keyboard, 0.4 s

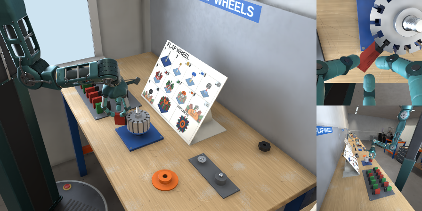R -160 663 925, 0 100 5, -5 5 -100, 27, tips 0 -25 152, 17 10 151, -17 10 151. Base. Camera 765, 0 56 83, 100 0 0

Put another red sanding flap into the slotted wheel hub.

> a27 r14 w69 k1 q13 z13 index 2 1 1 middle -3 2 1
